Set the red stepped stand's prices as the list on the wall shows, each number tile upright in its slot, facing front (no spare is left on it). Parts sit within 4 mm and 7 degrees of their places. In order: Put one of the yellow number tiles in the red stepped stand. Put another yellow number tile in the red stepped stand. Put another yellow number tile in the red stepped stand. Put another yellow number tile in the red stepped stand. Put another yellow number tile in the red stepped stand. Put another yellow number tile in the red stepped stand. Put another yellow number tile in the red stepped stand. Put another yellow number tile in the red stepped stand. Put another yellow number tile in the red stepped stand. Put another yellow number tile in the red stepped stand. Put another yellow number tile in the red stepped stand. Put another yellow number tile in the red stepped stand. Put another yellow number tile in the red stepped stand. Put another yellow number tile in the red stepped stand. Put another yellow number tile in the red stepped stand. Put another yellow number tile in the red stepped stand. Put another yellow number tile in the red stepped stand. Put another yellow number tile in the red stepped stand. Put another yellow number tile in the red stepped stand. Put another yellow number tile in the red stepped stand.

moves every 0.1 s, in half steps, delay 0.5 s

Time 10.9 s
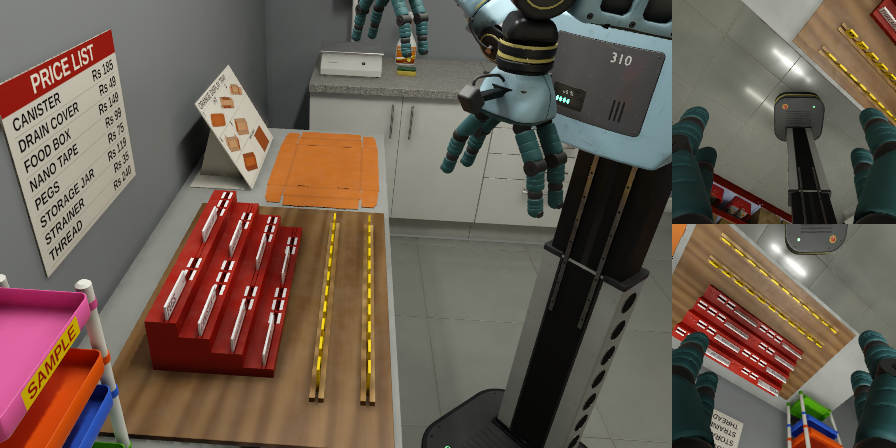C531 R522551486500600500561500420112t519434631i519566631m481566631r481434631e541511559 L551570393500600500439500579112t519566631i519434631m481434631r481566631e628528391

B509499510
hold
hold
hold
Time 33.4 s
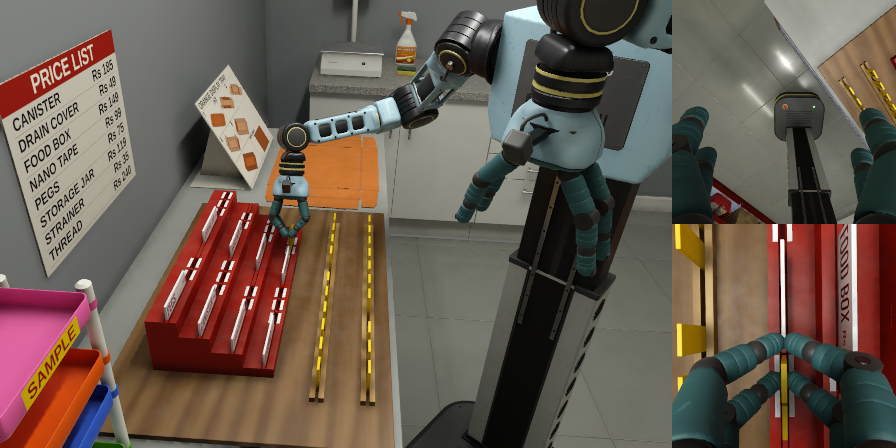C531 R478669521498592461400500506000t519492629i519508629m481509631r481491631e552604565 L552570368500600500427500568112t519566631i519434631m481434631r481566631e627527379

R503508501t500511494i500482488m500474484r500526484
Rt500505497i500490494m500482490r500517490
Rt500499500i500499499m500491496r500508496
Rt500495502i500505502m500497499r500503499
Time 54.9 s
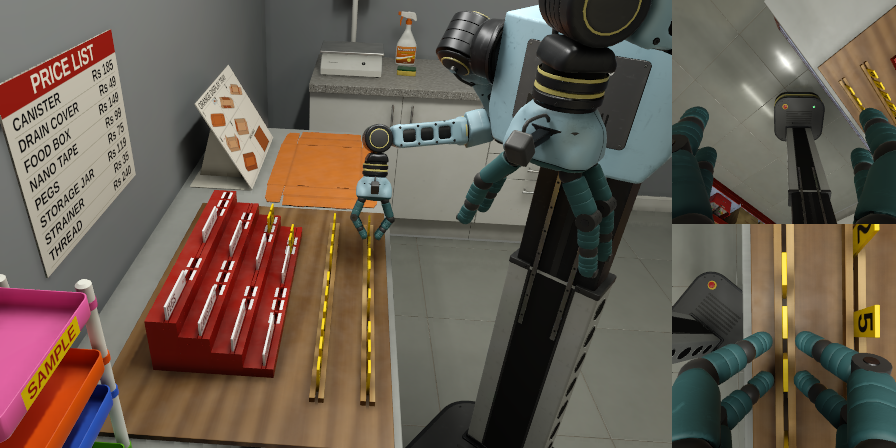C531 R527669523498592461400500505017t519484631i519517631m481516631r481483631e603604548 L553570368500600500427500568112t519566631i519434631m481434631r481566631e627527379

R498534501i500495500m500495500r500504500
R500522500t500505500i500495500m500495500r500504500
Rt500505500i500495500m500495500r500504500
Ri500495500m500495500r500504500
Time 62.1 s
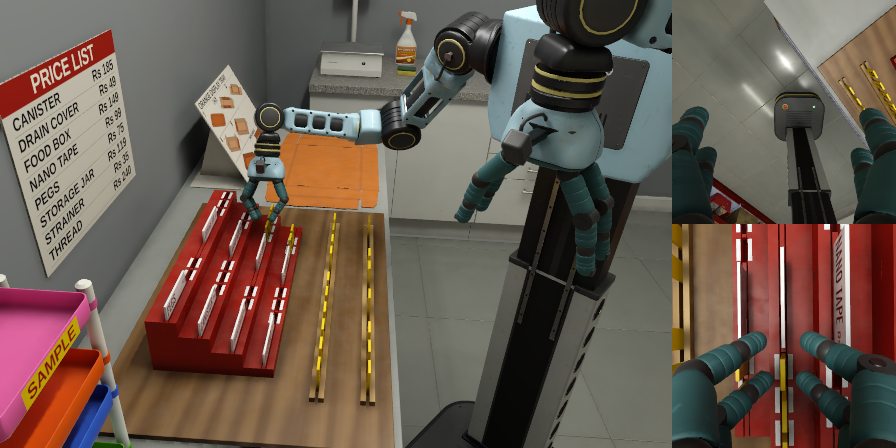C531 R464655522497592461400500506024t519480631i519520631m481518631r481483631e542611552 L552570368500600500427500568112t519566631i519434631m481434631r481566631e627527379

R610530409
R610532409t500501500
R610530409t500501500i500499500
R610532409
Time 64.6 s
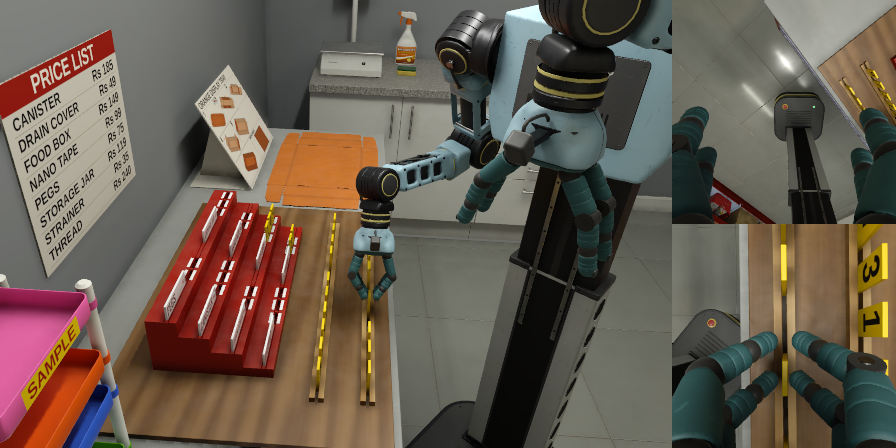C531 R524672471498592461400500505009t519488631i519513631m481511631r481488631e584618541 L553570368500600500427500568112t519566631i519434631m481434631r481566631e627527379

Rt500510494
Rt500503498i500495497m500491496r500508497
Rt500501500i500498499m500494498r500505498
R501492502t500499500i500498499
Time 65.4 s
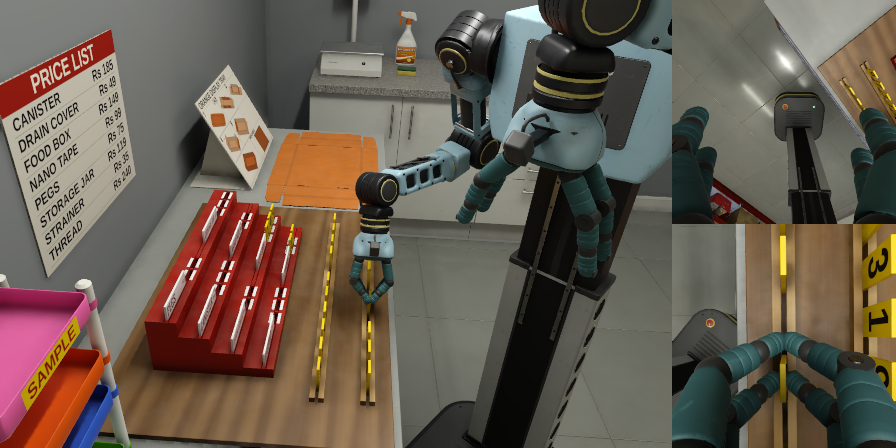C531 R524675471498592461400500505000t519495630i519506630m481507631r481491631e584618541 L553570368500600500427500568112t519566631i519434631m481434631r481566631e627527379

R421442569t500502499i500497499
R408456581
R402466587
R400470587
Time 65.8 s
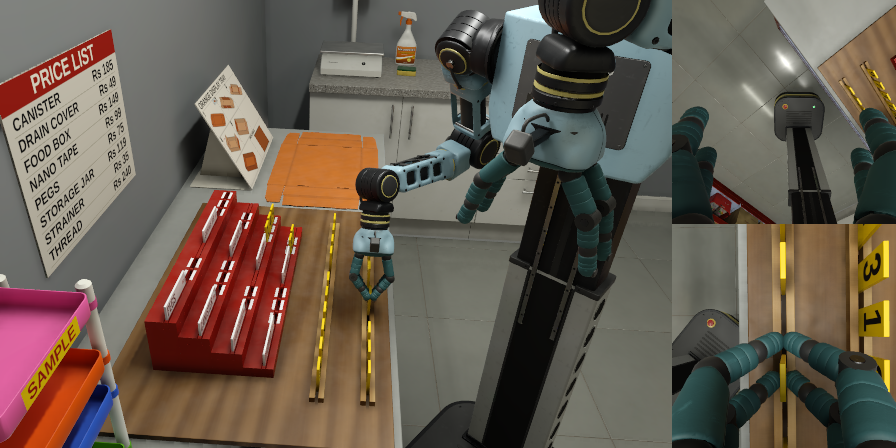C531 R524671471498592461400500505000t519493630i519507630m481508632r481490631e584618542 L553570368500600500427500568112t519566631i519434631m481434631r481566631e627527379

R400470587
R400470587
R400470587
R400470587
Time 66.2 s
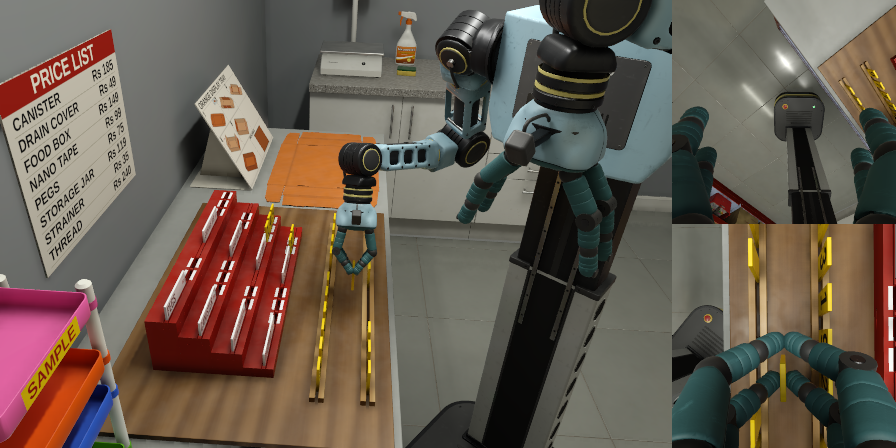C531 R513661481498592461400500505000t519494630i519507630m481508632r481490631e577618545 L553570368500600500427500568112t519566631i519434631m481434631r481566631e627527379

R399470586
R400470587
R400470587
R400470587
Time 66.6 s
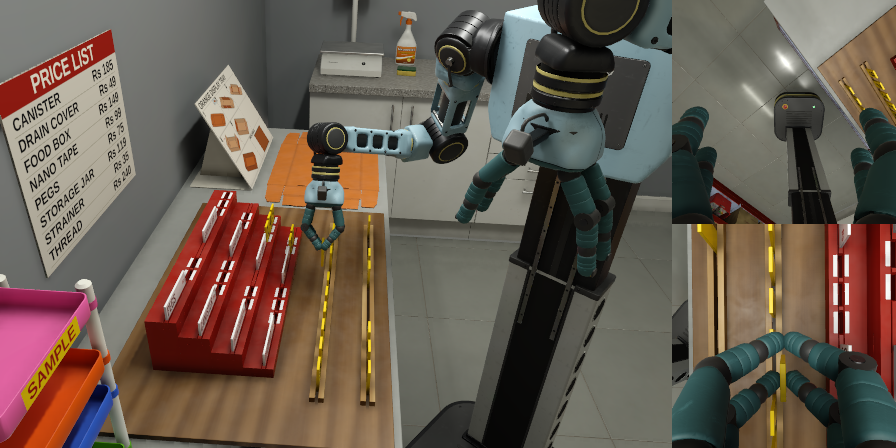C531 R496657495498592461400500505000t519494630i519507630m481508632r481490631e566617549 L552570368500600500427500568112t519566631i519434631m481434631r481566631e627527379

R400470587
R402474587
R405484585
R415500574
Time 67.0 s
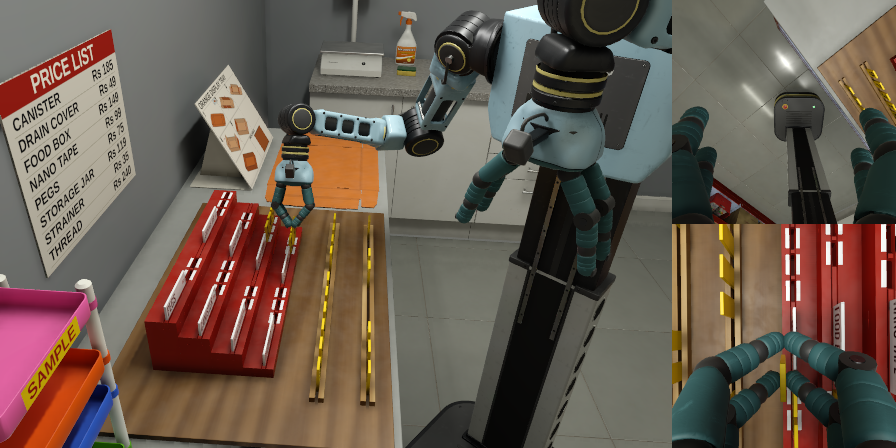C531 R479652509498592461400500505000t519494630i519507630m481508632r481490631e553615552 L552570368500600500427500568112t519566631i519434631m481434631r481566631e627527379

R444524552503500501500
R472538527
R492532511
hold
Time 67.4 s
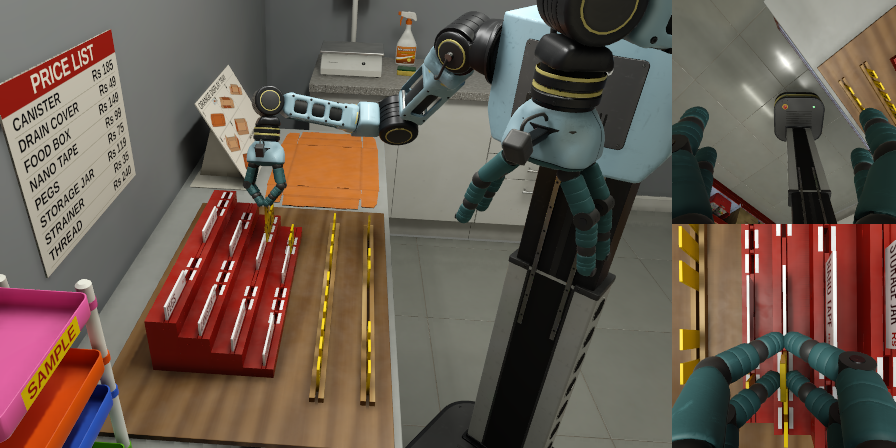C531 R462648523498592460400501505000t519494630i519507630m481508632r481490631e539608554 L552570368500600500427500568112t519566631i519434631m481434631r481566631e627527379

hold
hold
R504500500
hold
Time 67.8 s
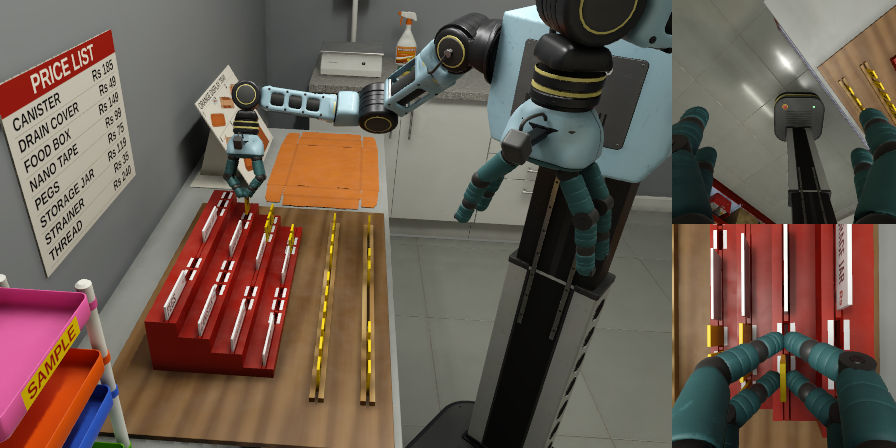C531 R451650533499592460400501505000t519494630i519507630m481508632r481490631e529602553 L552570368500600500427500568112t519566631i519434631m481434631r481566631e628527378

R503500501
hold
R501500502
R502502499
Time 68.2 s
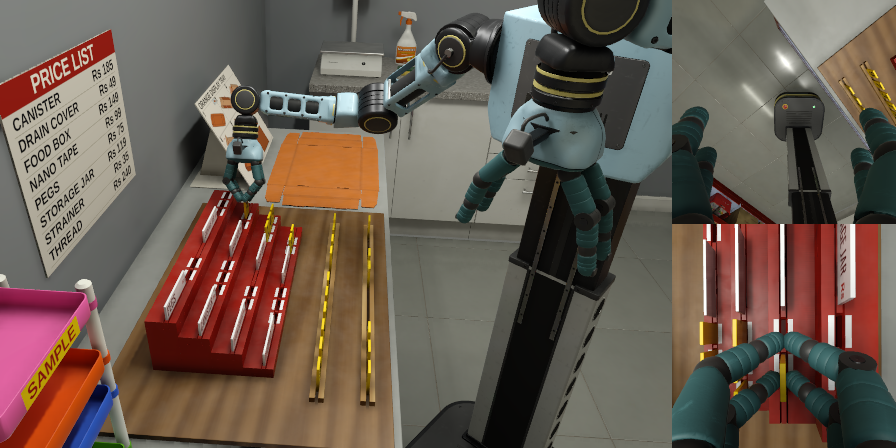C531 R451652534498592461400500505000t519494630i519507630m481508632r481490631e529602553 L552570368500600500427500568112t519566631i519434631m481434631r481566631e628527378

R502508499
R503518501
R503522501
R503522501
R503516498
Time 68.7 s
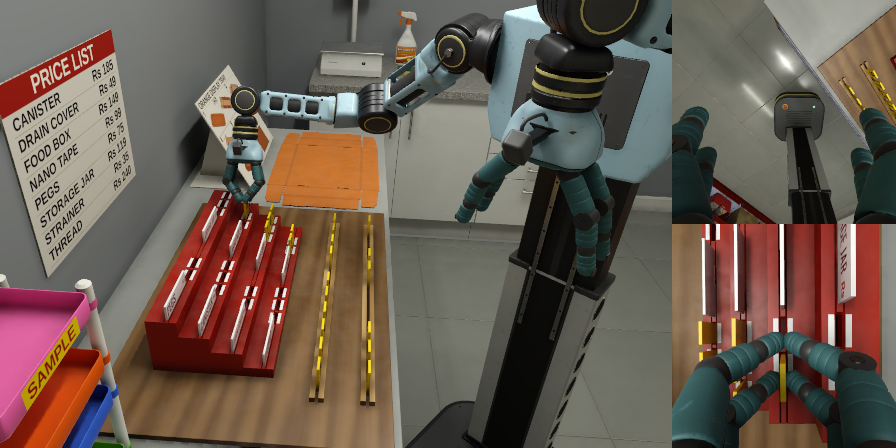C531 R451653534498592461400500505000t519494630i519507630m481508632r481490631e529602553 L552570368500600500427500568112t519566631i519434631m481434631r481566631e628527378

hold
R504502500
hold
R503502501
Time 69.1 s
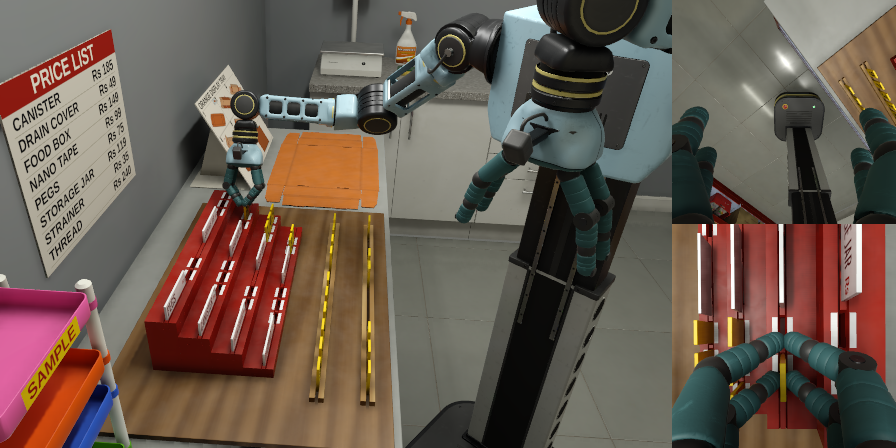C531 R450656534498592461400500505000t519494630i519507630m481508632r481490631e528603552 L552570368500600500427500568112t519566631i519434631m481434631r481566631e628527378

hold
Rm500494498
R503504501t500498500i500501499m500499498r500502499
Rt500493501i500506500m500505499r500496500
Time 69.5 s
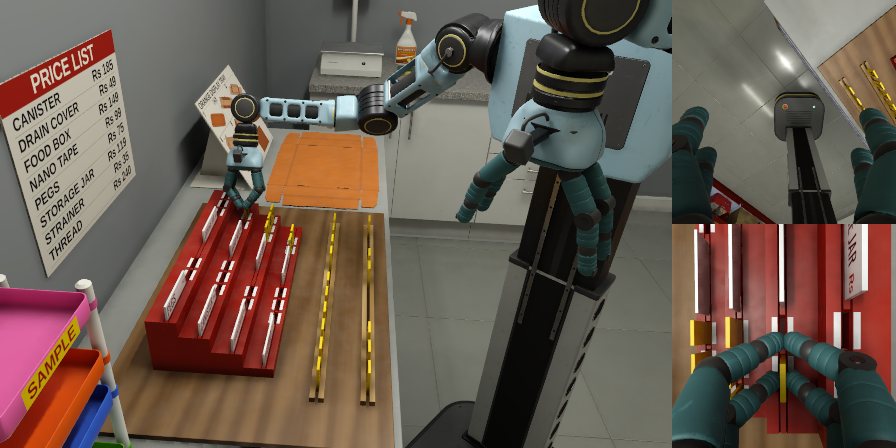C531 R451657534498592461400500505000t519494630i519507630m481508632r481490631e528603552 L553570368500600500427500568112t519566631i519434631m481434631r481566631e628527378

R503502501t500491501i500509501m500508500r500494500
R503490501m500508500r500493500
R504466500r500496500
R507440496
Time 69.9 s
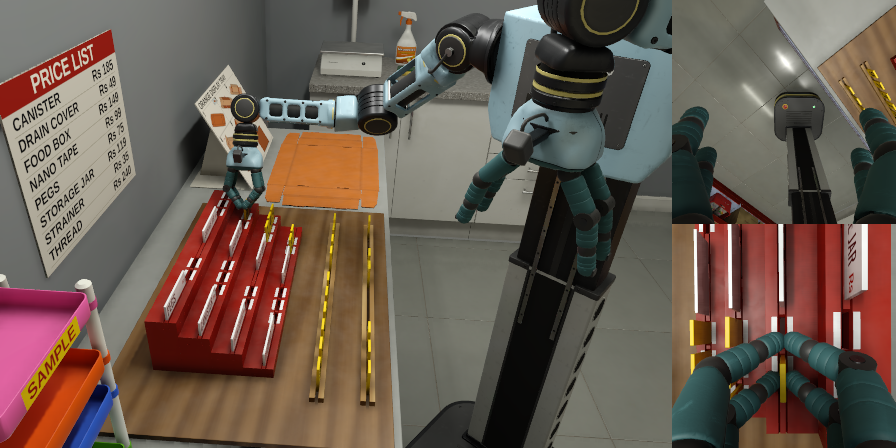C531 R451657534498592461400500505000t519494630i519507630m481508632r481491631e528603552 L552570368500600500427500568112t519566631i519434631m481434631r481566631e627527379

R516414484t500499500m500501500
R530408467
R552438441
R572478419
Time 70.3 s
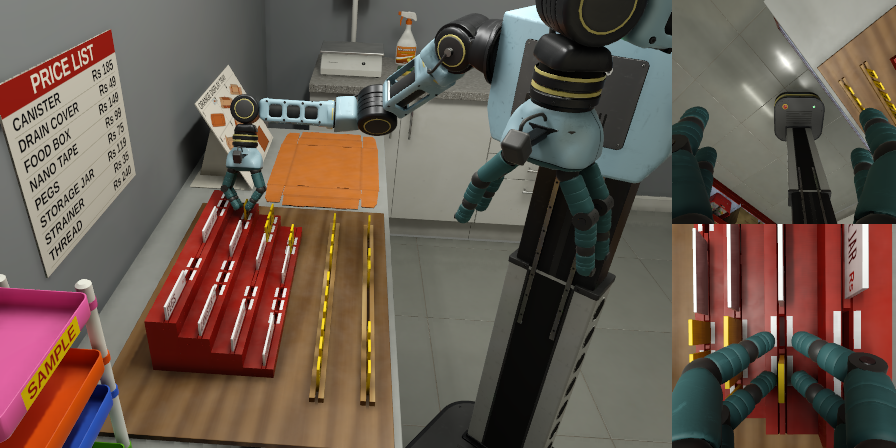C531 R450657534498592461400500505013t519485631i519514631m481515631r481485631e528603552 L552570368500600500427500568112t519566631i519434631m481434631r481566631e627527379

R585510405
R590528398
R592534394
R592538394497500499500
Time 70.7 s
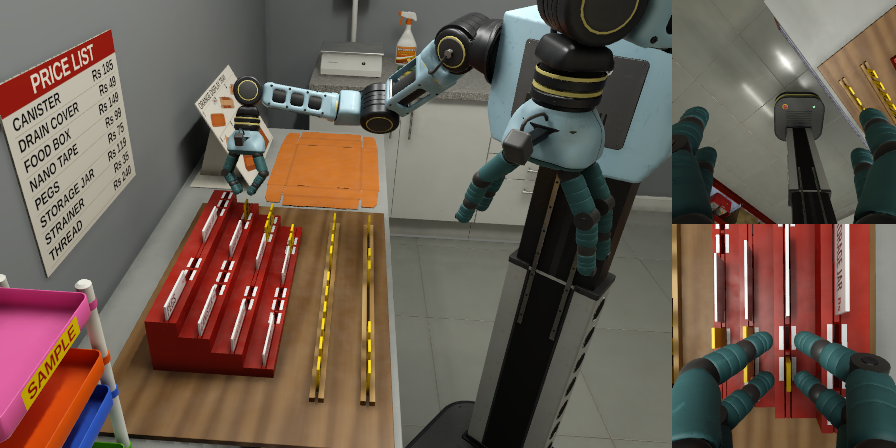C531 R453644531498592462400500505016t519484631i519516631m481516631r481484631e530603554 L552570368500600500427500568112t519566631i519434631m481434631r481566631e628527378

R592536394
R592536394
R590536395
R590538395
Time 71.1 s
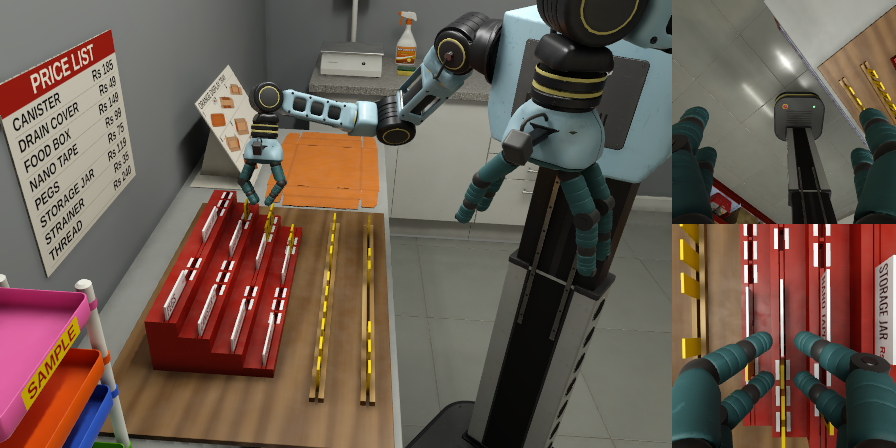C531 R465646516498593462400500505016t519484631i519516631m481516631r481484631e539609553 L552570368500600500427500568112t519566631i519434631m481434631r481566631e627527379

R590538395
R590540398
R585546405
R574554418
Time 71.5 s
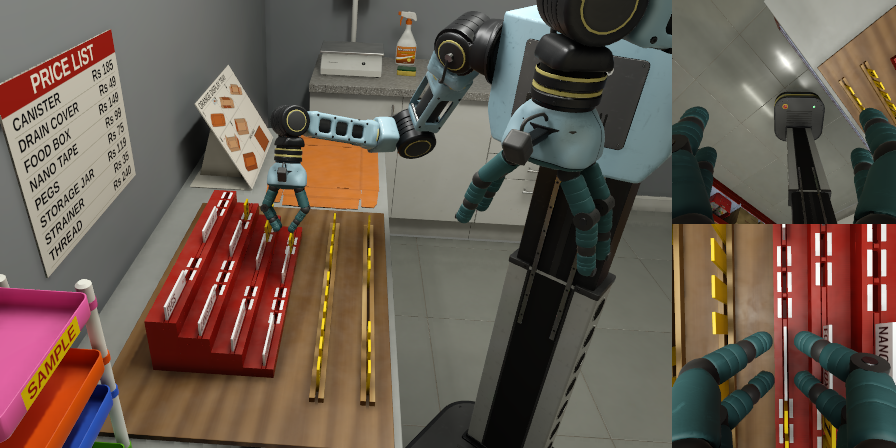C531 R480652498498592462400500506016t519484631i519516631m481516631r481484631e550615549 L552570368500600500427500568112t519566631i519434631m481434631r481566631e627527379

R550560445
R527556471
R511538491
hold
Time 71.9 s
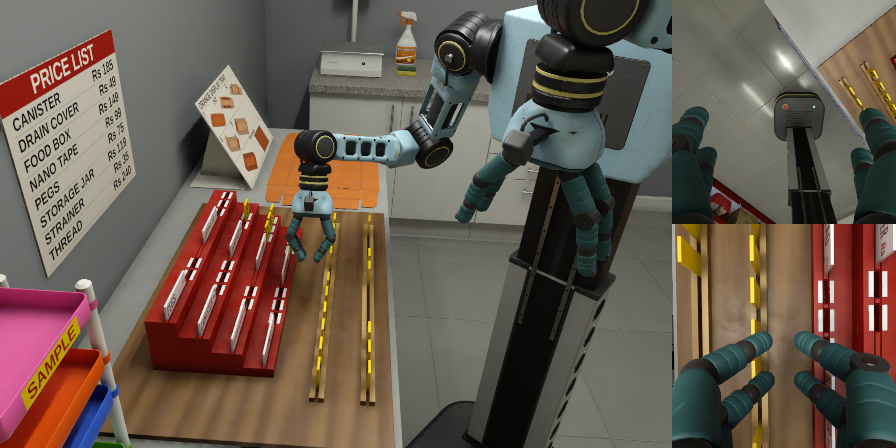C531 R494659481498592462400500506016t519484631i519516631m481516631r481484631e558619544 L552570368500600500427500568112t519566631i519434631m481434631r481566631e627527379

hold
hold
hold
R500516500t500505500i500495500m500495500r500505500
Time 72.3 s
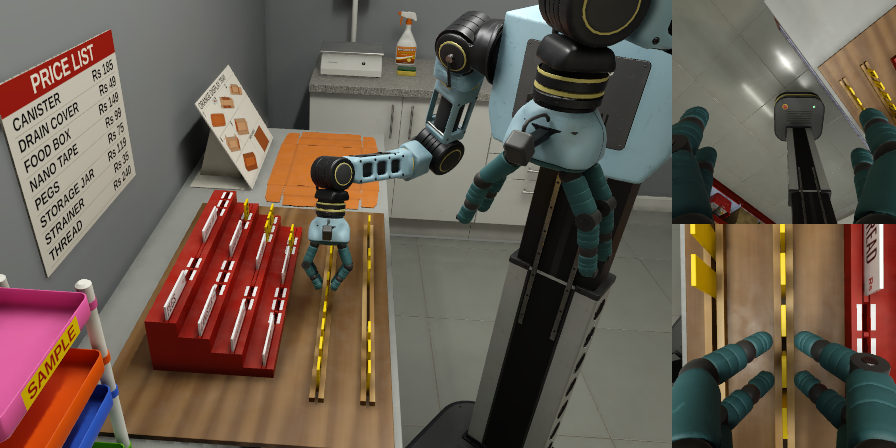C531 R501668472498592461400500505016t519484631i519516631m481516631r481484631e563621540 L553570368500600500427500568112t519566631i519434631m481434631r481566631e627527379

R500532500
R500532500t500505500i500495500m500495500
R501520502t500505500i500495500m500495500r500505500
R501508502t500505500i500495500m500495500r500505500
Rt500505500i500495500m500495500r500505500
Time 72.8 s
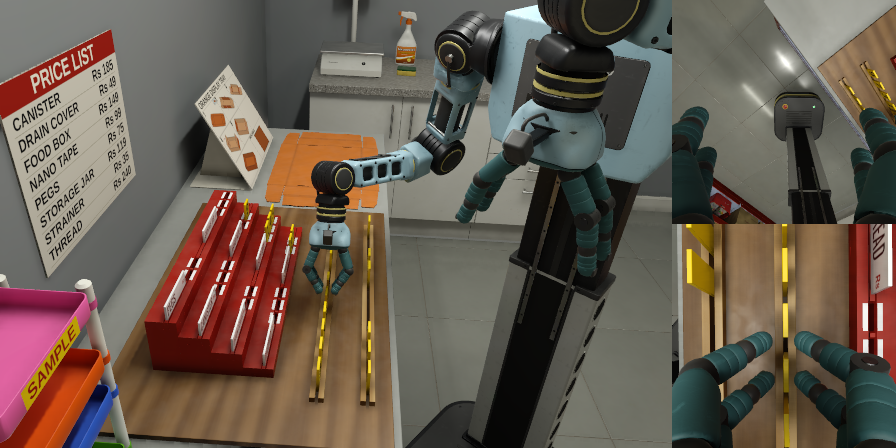C531 R502670472498592461400500505016t519484631i519516631m481516631r481484631e564621540 L552570368500600500427500568112t519566631i519434631m481434631r481566631e627527379

Rm500499500r500501500
Rt500507496i500488494m500488494r500512494
Rt500517489i500473482m500472482r500528482
Rt500521486i500469477m500467477r500533477
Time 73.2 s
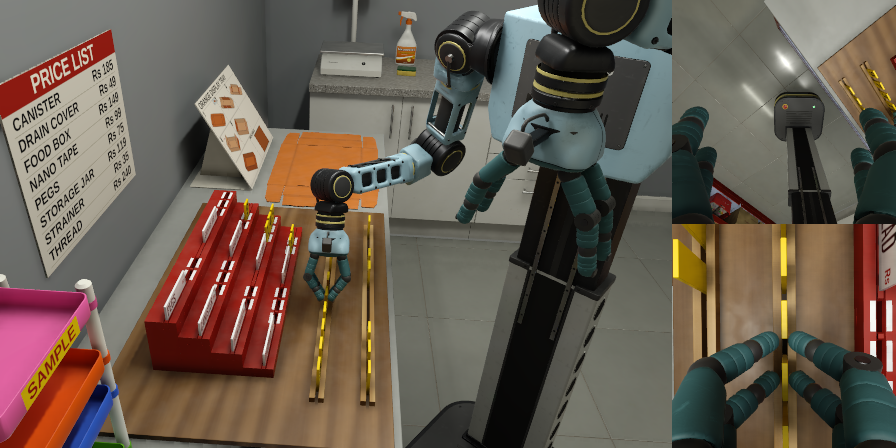C531 R501674472498592461400500505005t519489631i519511631m481511631r481489631e564621539 L552570368500600500427500568112t519566631i519434631m481434631r481566631e627527379

Rt500513492i500478486m500476486r500524486
R503494501t500506497i500488493m500485493r500515493
R503474501t500499500i500498498m500495498r500505498
R498452505t500498500i500501499m500497499r500503499
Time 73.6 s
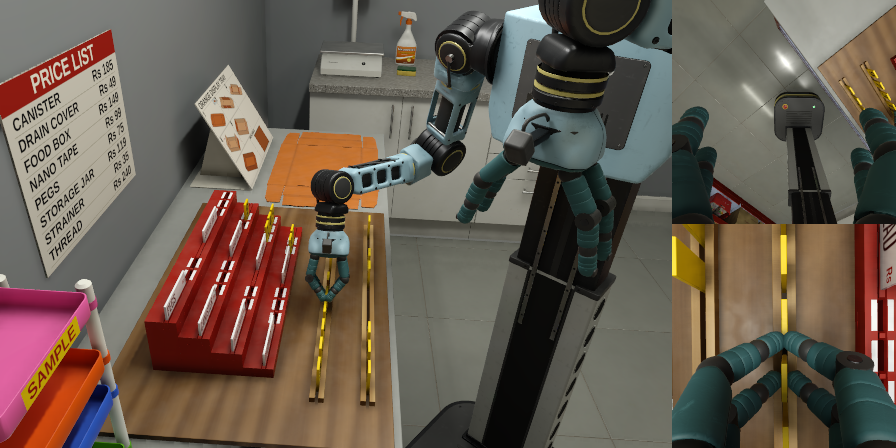C531 R501675472498592461400500505000t519494631i519506631m481508631r481492631e564621539 L553570368500600500427500568112t519566631i519434631m481434631r481566631e627527379

R479430523t500498500
R458418544
R436420563t500505497i500492495m500488494r500512494
R422428578t500517490i500475483m500471481r500529481
R415436586t500526481i500463468m500459465r500541465
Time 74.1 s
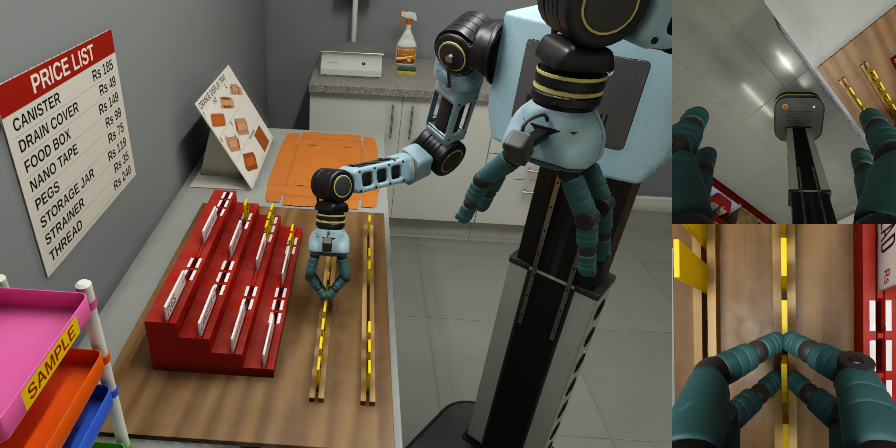C531 R501673472498592461400500505000t519493630i519506630m481509631r481492631e564621540 L552570368500600500427500568112t519566631i519434631m481434631r481566631e627527379

R412440590t500521486i500469475m500464472r500536472
R412442590t500514492i500477484m500471481r500529481
R412442590t500508496i500485491m500479488r500521488
R411442588t500502499i500495497m500487494r500512494
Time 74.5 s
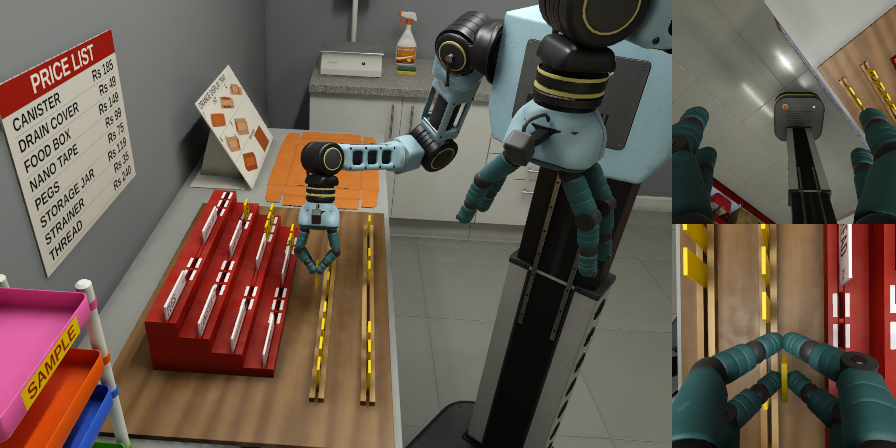C531 R494660479498592461400500505000t519493629i519505629m481508631r481492631e560620542 L553570368500600500427500568112t519566631i519434631m481434631r481566631e627527379

R411442588t500495502i500504502m500497499r500503499
R411440588i500505502
R412442590i500504501
R412456590t500505498i500494496m500488494r500512494
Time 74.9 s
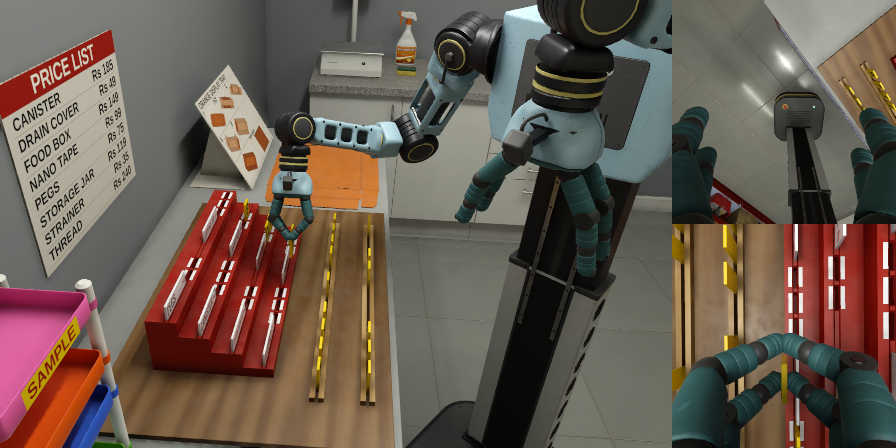C531 R480651494498592461400500505000t519494628i519504628m481508630r481493630e550617546 L552570368500600500427500568112t519566631i519434631m481434631r481566631e627527379

R418478587t500518491i500475484m500471482r500529482
R436524565t500528481i500463468m500459465r500541465
R461568542t500523483i500467472m500461467r500539467
R484586520t500517489i500475481m500467476r500533476
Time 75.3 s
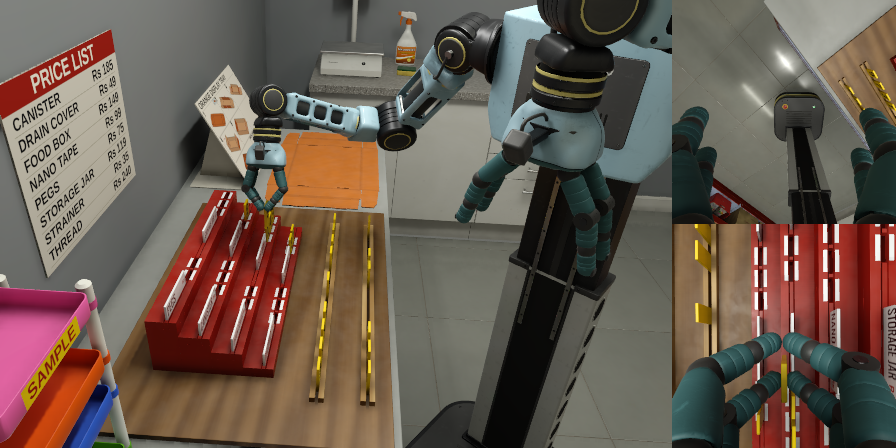C531 R465642508499592461400501505001t519490629i519508629m481509631r481491631e539611549 L552570368500600500427500568112t519566631i519434631m481434631r481566631e627527379

R498578508t500511494i500482489m500474484r500526484
R504552503t500505498i500491495m500482491r500518491
Rt500498501i500501500m500491496r500509496
R504508500t500495502i500506503m500497499r500503499
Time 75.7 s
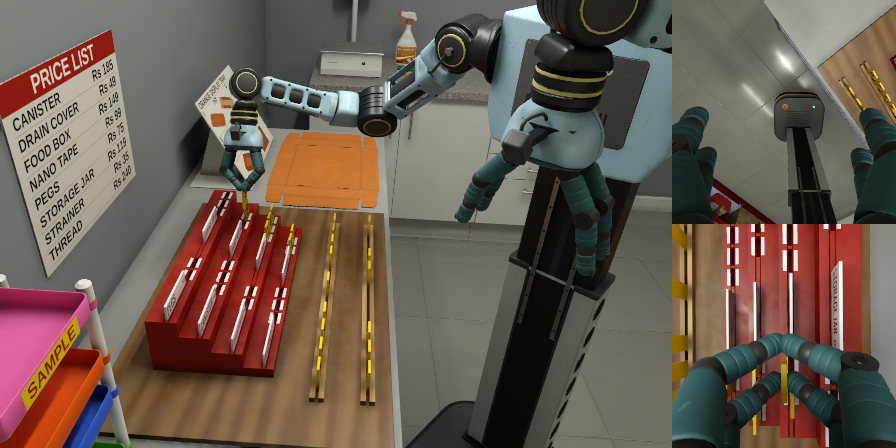C531 R451642522499592460400501505000t519495627i519504627m481507630r481493630e527603551 L552570368500600500427500568112t519566631i519434631m481434631r481566631e628527378

Rt500495502
hold
Rt500511494i500485491m500479488r500521488
Rt500524486i500468476m500464474r500536474
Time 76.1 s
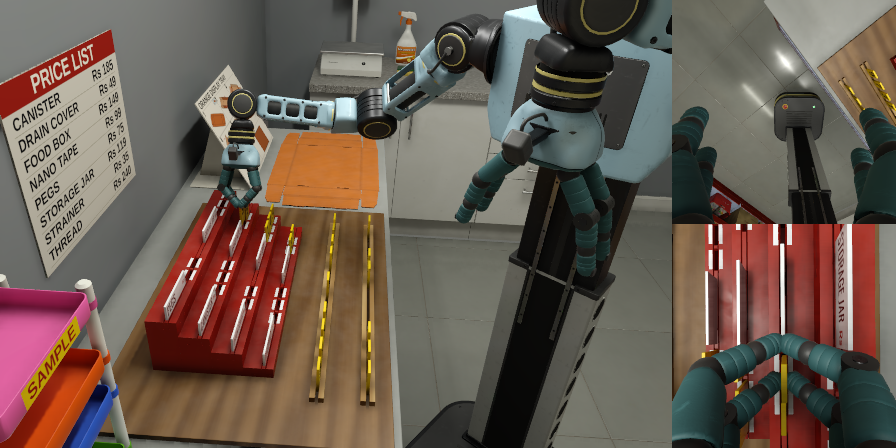C531 R450652523498592461400500505000t519493628i519504627m481508630r481492630e528604549 L552570368500600500427500568112t519566631i519434631m481434631r481566631e628527378

Rt500529480i500462466m500458463r500542463
Rt500521486i500471476m500463470r500538470
R503502501t500515491i500478484m500469478r500531478
R504506503t500509496i500486491m500477486r500524486
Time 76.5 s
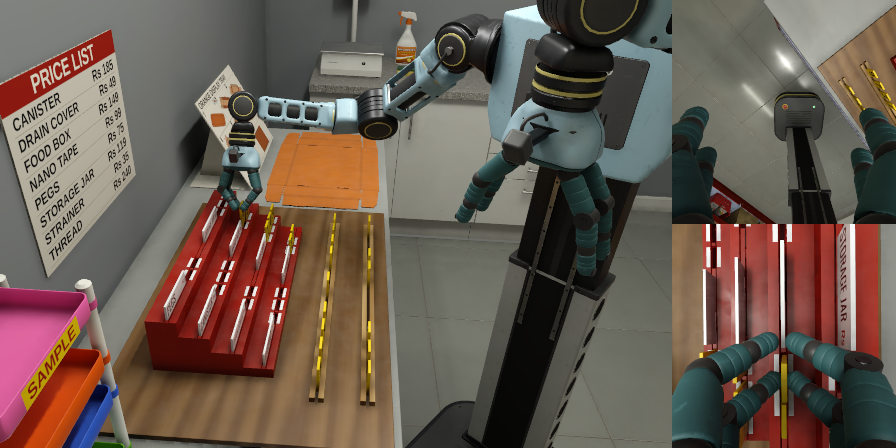C531 R450652523498592461400500505004t519488630i519509629m481509631r481491631e528605549 L552570368500600500427500568112t519566631i519434631m481434631r481566631e628527378

R504516503t500503499i500495497m500485492r500515492
R504522500t500496502i500504502m500494498r500506498
R504524500t500494503i500507503m500497499r500503499
R503520498t500495502
Rt500507497i500490495m500483491r500517491
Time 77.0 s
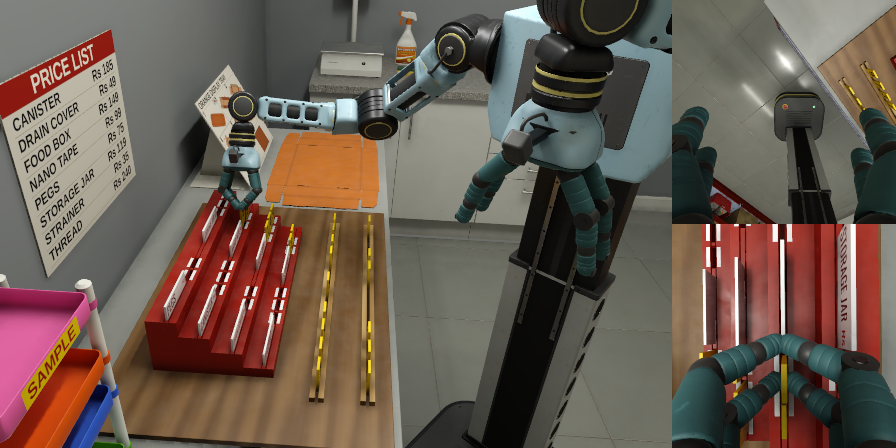C531 R450653523498592461400500505000t519494627i519504626m481507630r481493630e528605549 L552570368500600500427500568112t519566631i519434631m481434631r481566631e628527378

Rt500521487i500471480m500467477r500533477
R503500501t500529480i500462466m500458463r500542463
Rt500523484i500468472m500460466r500540466
Rt500517490i500475481m500466475r500534475
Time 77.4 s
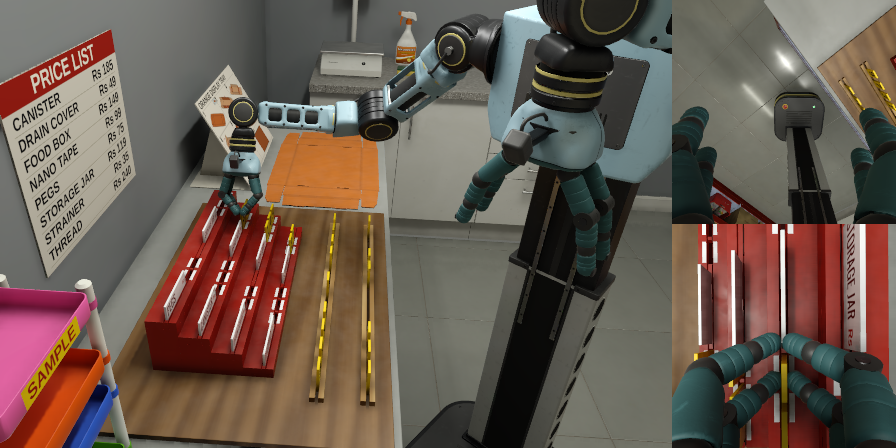C531 R450656523498592461400500505002t519489629i519508628m481509631r481491631e528605549 L552570368500600500427500568112t519566631i519434631m481434631r481566631e628527378

Rt500511493i500483488m500473482r500527482
Rt500505497i500491494m500481489r500519489
Rt500499501i500501500m500489495r500511495
Rt500494503i500508504m500497499r500503499
hold
Rt500499500i500500499m500491496r500510496
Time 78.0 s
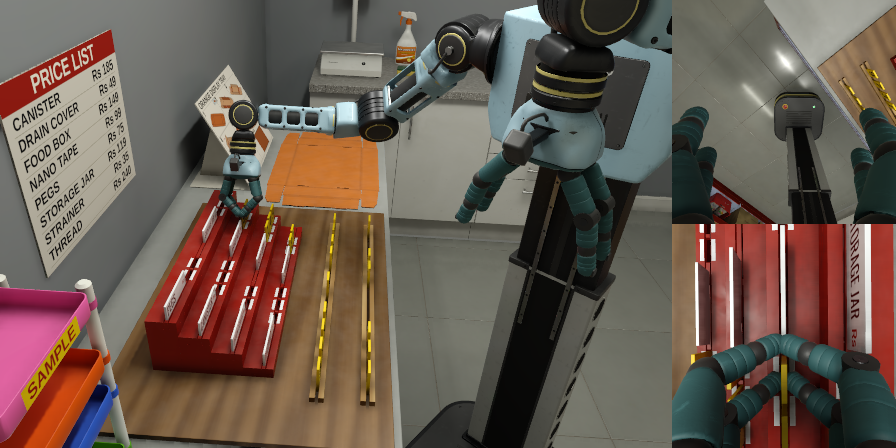C531 R450657523498592461400500505000t519494627i519503626m481507630r481493630e528605548 L552570368500600500427500568112t519566631i519434631m481434631r481566631e628527379

Rt500516491i500479486m500473483r500527483
Rt500527482i500464470m500460467r500540467
Rt500525483i500467471m500458464r500541464
Rt500520487i500473478m500462469r500538469
Rt500517489i500477482m500465473r500535473
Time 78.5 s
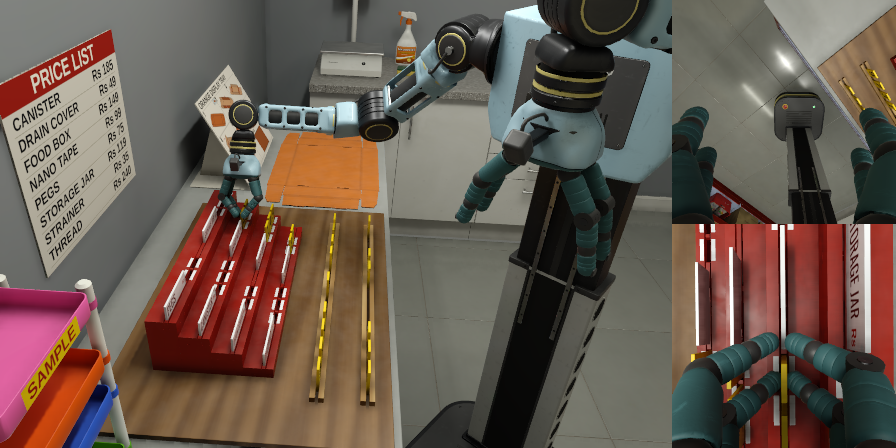C531 R450657523498592461400500505005t519488630i519509629m481509631r481491631e528605548 L552570368500600500427500568112t519566631i519434631m481434631r481566631e627527379

R503500501t500507496i500489492m500476485r500524485
Rt500492502i500508503m500496497r500504497
Rt500483505i500521506m500508501r500492501
R503492501m500510501r500491501
R503470501t500490503i500514504m500510501r500490501
R504442500t500499501i500505502m500505501r500495501
R507408501t500502500i500500501m500501500r500499500
